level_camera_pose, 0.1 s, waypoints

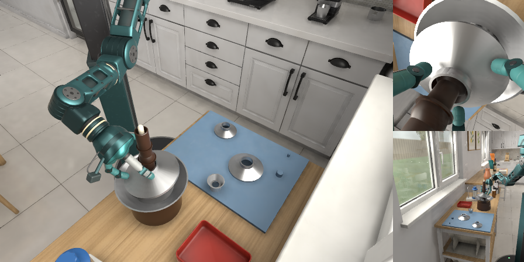R -149 547 412, 44 89 9, -61 23 76, 81, tips 0 -46 152, 47 27 153, -40 23 152. Base. Camera 750, 0 71 71, 100 0 0
R463637353544589509439523576081t500500500i500500500m500500500 B500500500

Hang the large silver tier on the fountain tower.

R463636353544589509439523576079i497498500
